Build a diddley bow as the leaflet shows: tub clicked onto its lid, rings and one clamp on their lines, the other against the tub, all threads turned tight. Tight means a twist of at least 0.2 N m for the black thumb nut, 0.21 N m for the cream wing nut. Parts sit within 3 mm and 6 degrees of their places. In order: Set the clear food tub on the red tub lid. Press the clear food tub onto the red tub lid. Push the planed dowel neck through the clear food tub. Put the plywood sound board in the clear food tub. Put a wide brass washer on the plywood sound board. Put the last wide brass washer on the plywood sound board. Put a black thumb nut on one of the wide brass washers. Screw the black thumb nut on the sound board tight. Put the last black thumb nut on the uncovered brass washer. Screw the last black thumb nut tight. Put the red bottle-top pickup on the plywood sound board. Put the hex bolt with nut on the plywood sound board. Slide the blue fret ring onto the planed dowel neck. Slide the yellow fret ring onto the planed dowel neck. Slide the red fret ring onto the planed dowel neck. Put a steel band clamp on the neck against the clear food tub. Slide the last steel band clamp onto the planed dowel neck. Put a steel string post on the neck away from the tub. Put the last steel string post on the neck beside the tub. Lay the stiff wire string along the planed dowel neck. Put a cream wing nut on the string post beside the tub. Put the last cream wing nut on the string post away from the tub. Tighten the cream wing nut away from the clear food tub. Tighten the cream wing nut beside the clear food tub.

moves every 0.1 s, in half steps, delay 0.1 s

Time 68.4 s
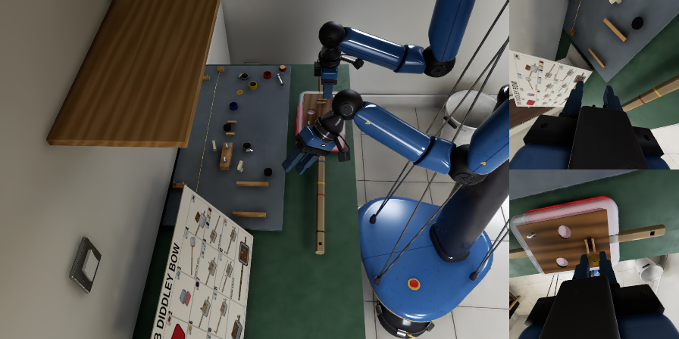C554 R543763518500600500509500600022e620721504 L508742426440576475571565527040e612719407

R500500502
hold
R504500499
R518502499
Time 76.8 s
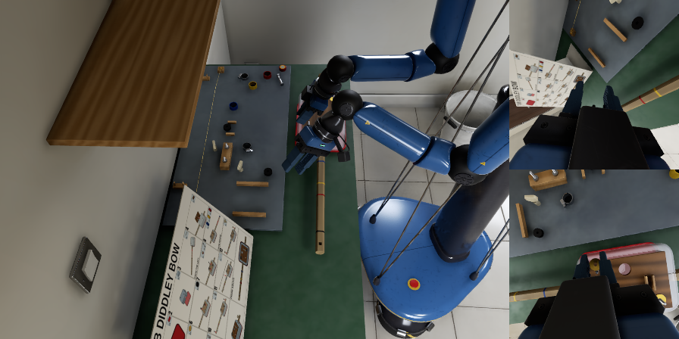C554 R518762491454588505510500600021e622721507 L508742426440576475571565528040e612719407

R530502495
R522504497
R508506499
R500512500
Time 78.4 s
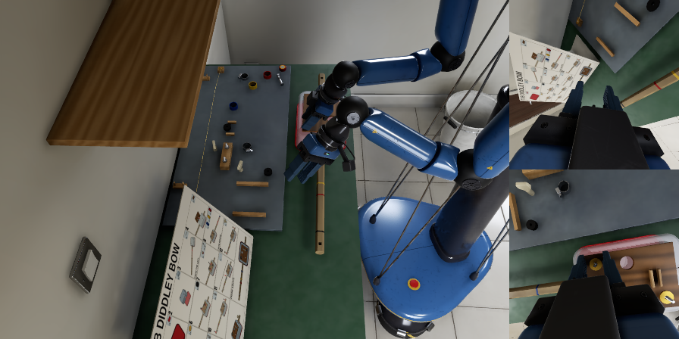C554 R522767490453588505510500600032e626721509 L509734411440576476571565528040e615720403

L506468438
L506468438
R500494500 L506468436
R498472500498502500500 L506468436
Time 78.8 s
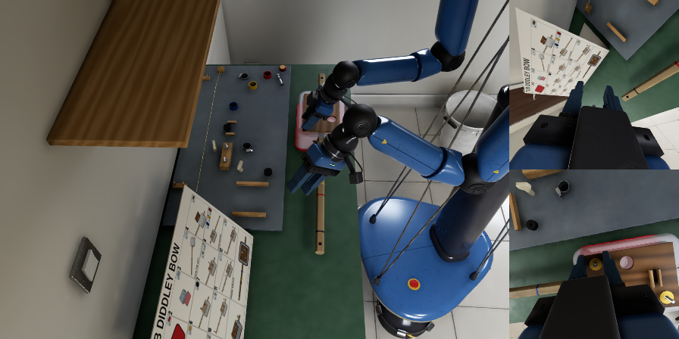C554 R522766490453588505510500600032e626721509 L510727397440576476571565527040e615720401

R488448504498508498500 L506468438
R455442511493530493500 L506468438
R420446519486552488504 L504468439
R400448522481564485500 L503470441
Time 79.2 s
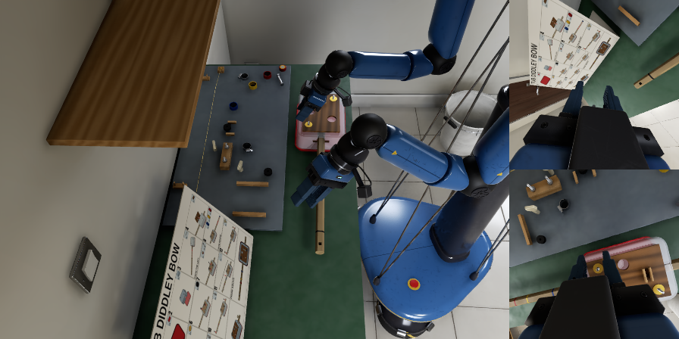C554 R513755493459591509531505595032e612722505 L512720383440576476571565527040e614720398

R392448523481570483506 L500474447
R393446525481570483500 L502480459
R395444525481570485504 L504484471
R394444523481572485500 L504490485
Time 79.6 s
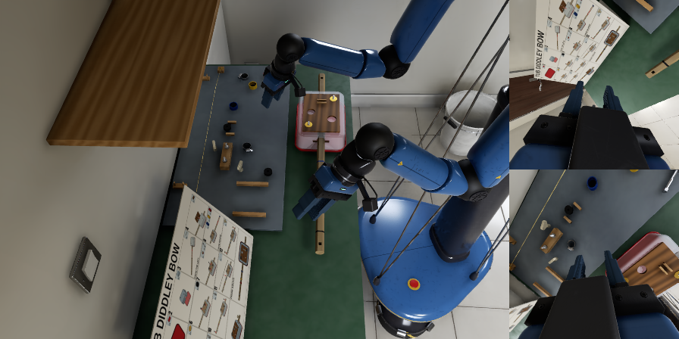C554 R489743498477597512576510564040e577714500 L512715374440576476571565527040e611720396

R396444520481572485500
R398446520481568485500
R402450518482564487503 L500500500
R413456514484556488500
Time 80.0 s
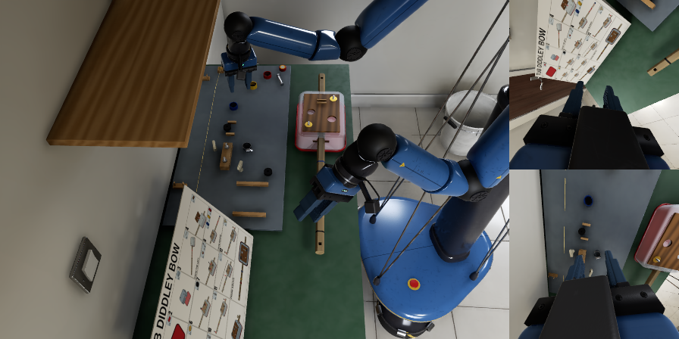C554 R466732502495600506599504515043e547693502 L513715373440576475571565527040e611719396

R429464511487548492500
R459476507493530495500
R486490502
hold
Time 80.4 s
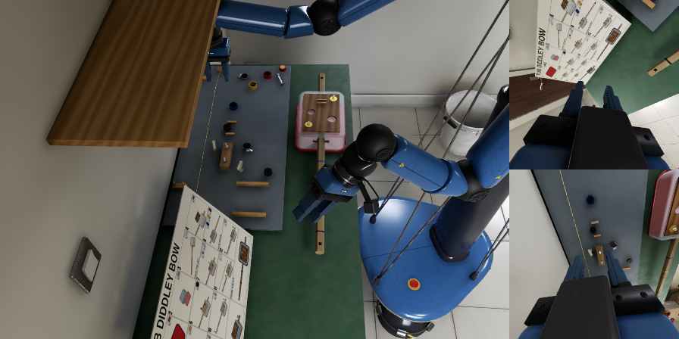C554 R456727504501600500600499491043e535678504 L513715373440576475571565527040e611719396

hold
hold
hold
hold
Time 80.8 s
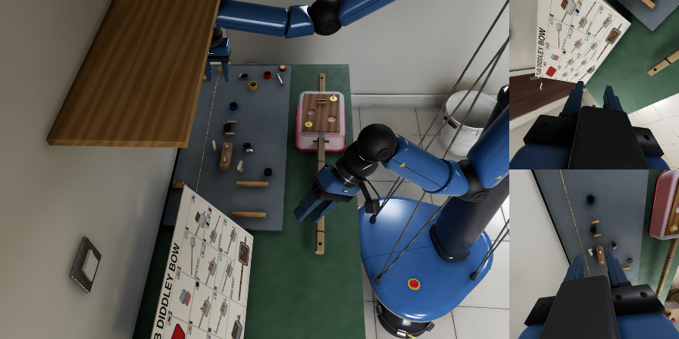C554 R456727504500600500600500492043e536678504 L513715373440576475571565527040e611719396

L498500500
hold
hold
hold
R500504500 L502504500
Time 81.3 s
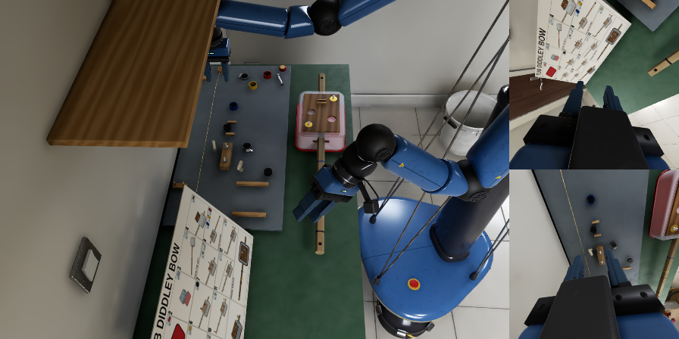C554 R456727504500600500600500492043e536678504 L512715373440576475571565527040e610719396

R500514500e500516502 L500512500e500514500
R500524500e500530502 L500524500e498528500
R500536500e500540502 L500534502e498538500
R500544500e500542502 L500544500e502542500
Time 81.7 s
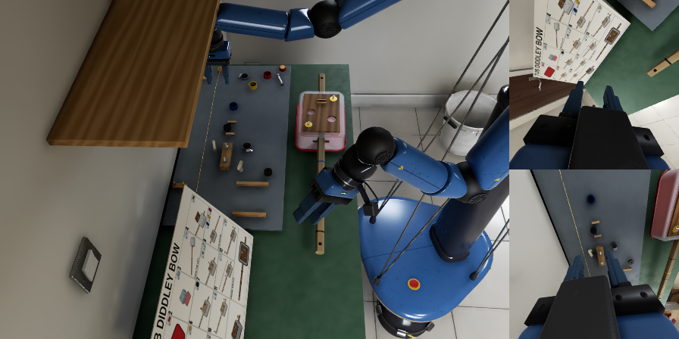C554 R456731504500600500600500492043e536684504 L513719373440576475571565527040e611725396

R500552500e502546502 L500554500e506544501
R500550500e502544502 L500550500e504544501
R502542500e502544502 L500542500e500542500
R500538500e500542502 L500538500e500540500
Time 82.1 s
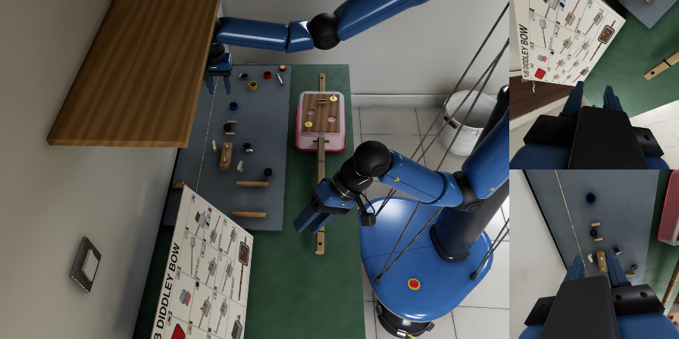C554 R456742504500600500600500492043e536694504 L512730373440576475571565527040e611734396

R500540500e500542502 L502540500e500540500
R500540500e500542502 L502540500e500542500
R500540500e500544502 L500540500e500542500
R500540500e500542502 L500540500e498542500
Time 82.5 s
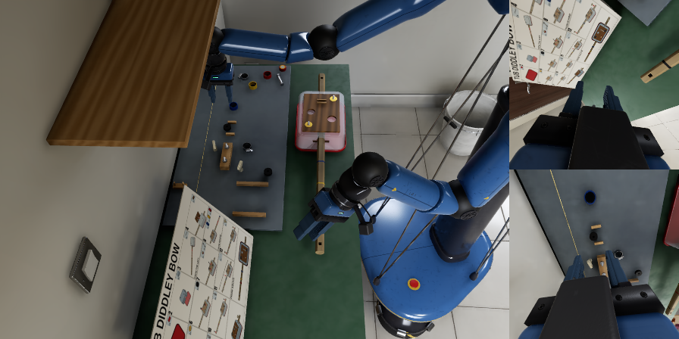C554 R456750504500600500600500492043e536701504 L513738373440576475571565527040e612741396

R500544500e502544502 L500542500e500542500
R500542500e500544502 L500542500e500542500
R502540500e500544502 L500542500e500542500
R500540500e500544502 L500542500e500542500
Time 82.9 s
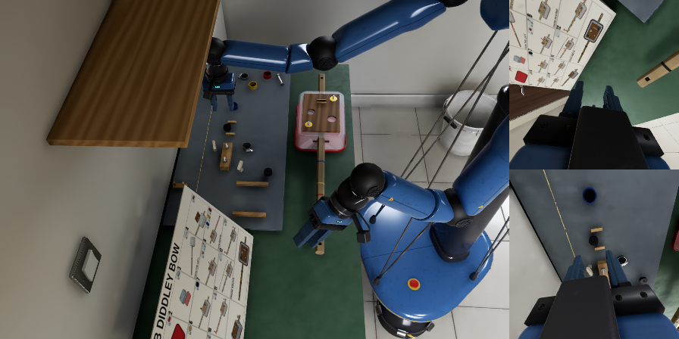C554 R456761504500600500600500492043e536712504 L512749373440576475571565527040e611753396

R500542500e500542502 L502540500e500542500
R500540500e500542502 L502540500e500542500
R500534500e500542500 L500536500e496540501
R500526500e500538500 L500526500e492538499
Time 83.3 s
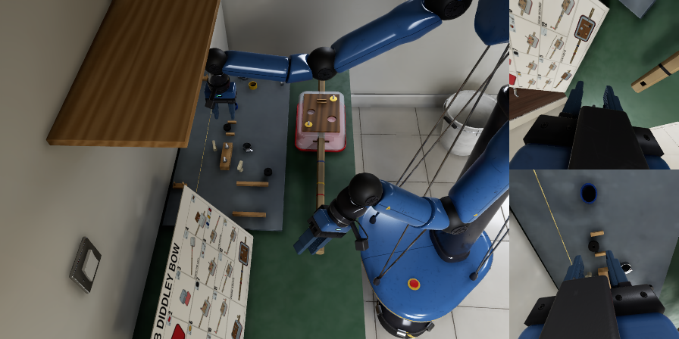C554 R456770504500600500600500492043e536722504 L513758373440576475571565527040e611763396

R500516500e500524500 L500514500e494522499
hold
hold
hold
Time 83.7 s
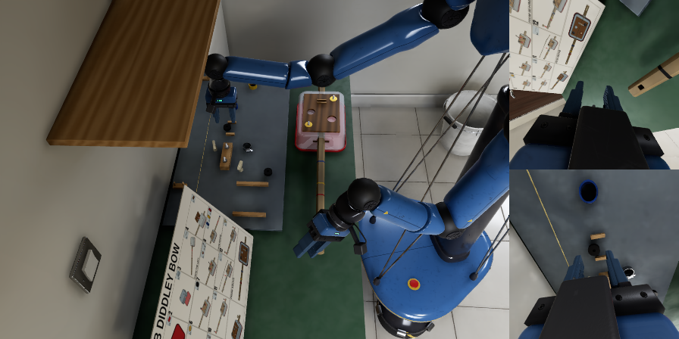C554 R456773504500600500600500492043e536725504 L512761373440576475571565527040e610766396

R502500500
hold
R500508500498500500497
R500526502
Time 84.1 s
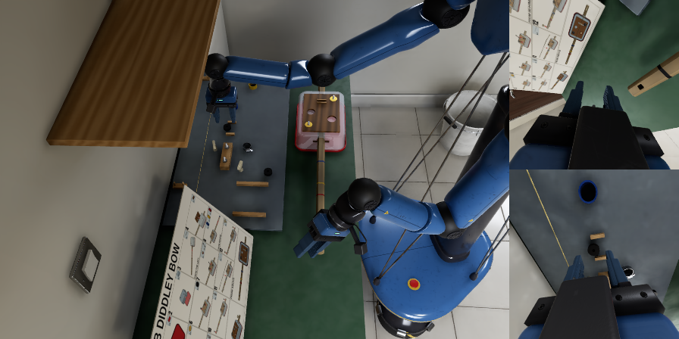C554 R456773504500600500600500492043e536725504 L512761373440576475571565527040e610766396

R501538504
R500534502
R500526500
R500522500
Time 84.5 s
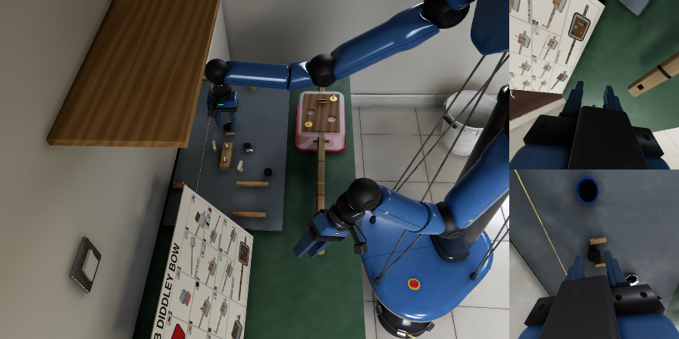C554 R456779504500600499600500492040e536725505 L512761373440576475571565527040e610766396

R500518500
hold
hold
R502498500500498500480
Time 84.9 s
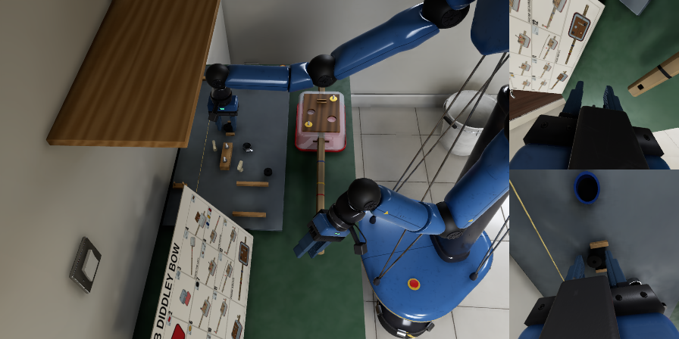C554 R456783504500600500600500492040e536726505 L512761373440576475571565527040e610766396

R502500500
R500500500500500500500
hold
hold
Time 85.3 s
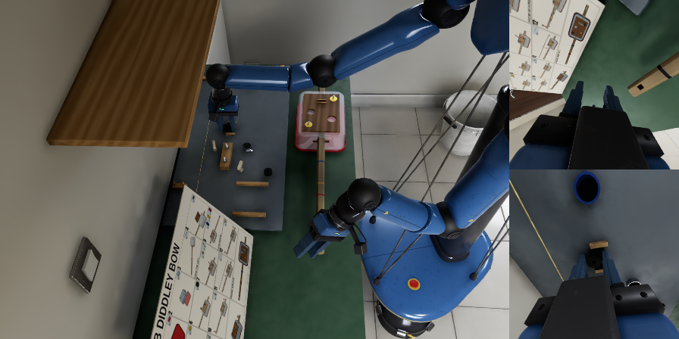C554 R456783504500600500600500492026e536726505 L512761373440576475571565527040e610766396

hold
R500498500500500500493
R500488500500500500504
R500474500
R502466500
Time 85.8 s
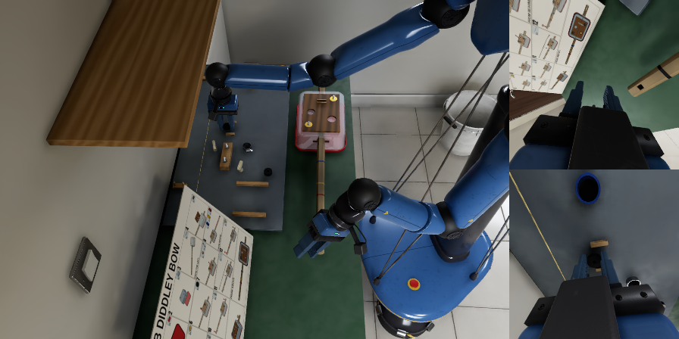C554 R456780504500600500600500492026e536725505 L512761373440576475571565527040e610766396

R502466500
R502478500
R500492500
hold
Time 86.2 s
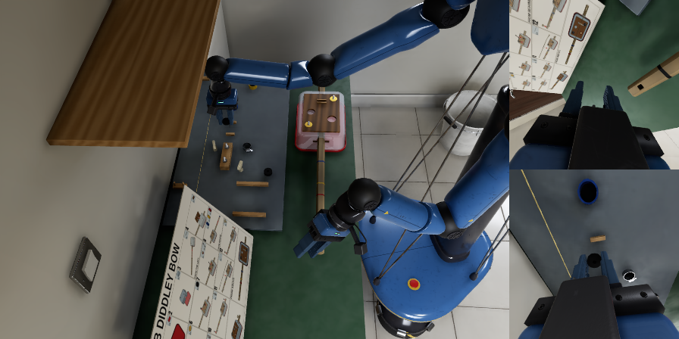C554 R456776504500600500600500492026e536725505 L512761373440576475571565527040e610766396

hold
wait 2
R500498500 L502498500
R500490500e500492500 L500492500e500492500
R500480500e502482500 L500480500e500480500
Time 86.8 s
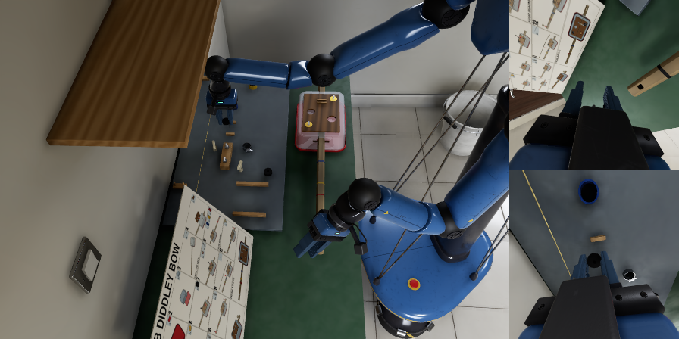C554 R456775504500600500600500492026e536724505 L512760373440576475571565527040e610765396

R502470500e502470500 L500470502e500468500
R502462500e502462500 L502460502e500462500
R500452500e500458500 L502452500e496458499
R500446500e500458500 L500448500e492458499
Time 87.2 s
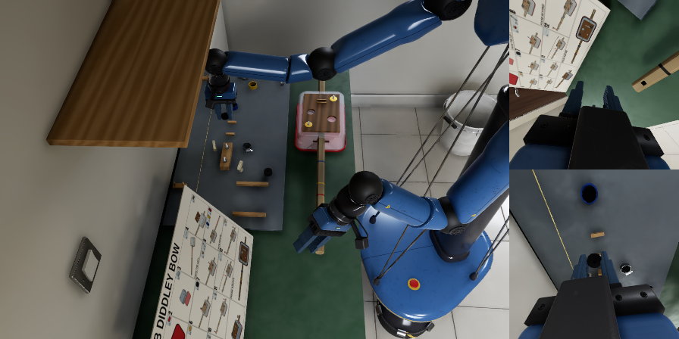C554 R456766504500600500600500492026e536716505 L513752373440576475571565527040e610757396

R500452500e500460500 L500454500e496460499
R502460500e500462500 L500460500e500460500
R502462500e500460500 L500460500e500460500
R500462500e500460500 L500462500e502460500
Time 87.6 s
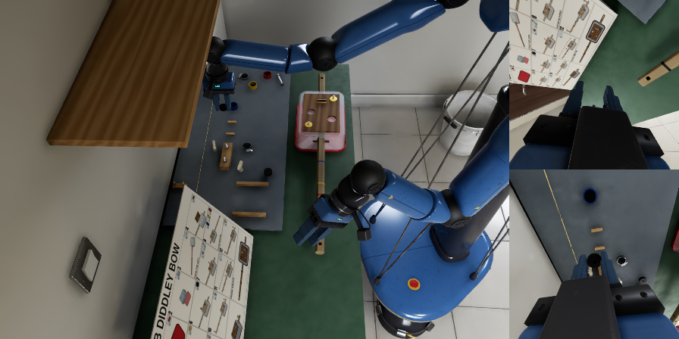C554 R456756504500600500600500492026e536708505 L512742373440576475571565527040e609748396

R500460500e500460500 L502460500e500460500
R500460500e500462500 L502462500e502460500
R500460500e500462500 L500460500e500460500
R502462500e502462500 L500462500e500460500
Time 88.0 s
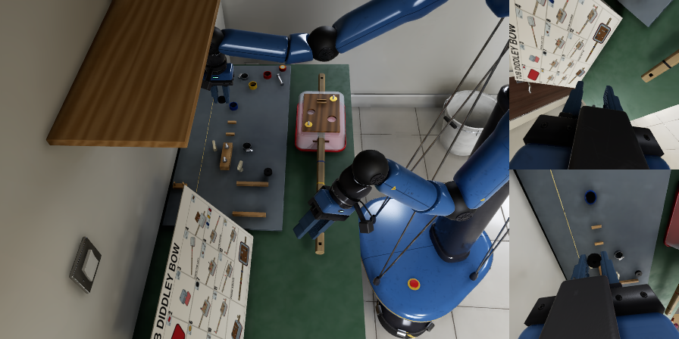C554 R456748504500600500600500492026e536699505 L512733373440576475571565528040e609739396

R500462500e502462500 L500460500e502460500
R500460500e500460500 L502460500e500460500
R500460500e500462500 L502460500e500460500
R502462500e500462500 L500462500e502462500
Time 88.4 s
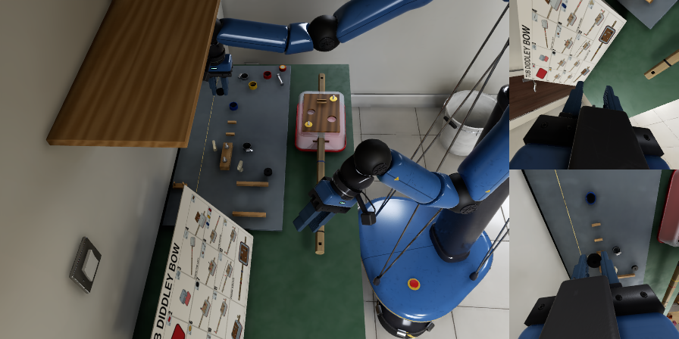C554 R456739504500600500600500492026e536690505 L513724373440576475571565527040e609730396

R502462500e502462500 L500462500e502460500
R500458500e500460500 L500458500e500458500
R500458500e500460500 L500458500e500460500
R500462500e500460500 L500462500e502460500
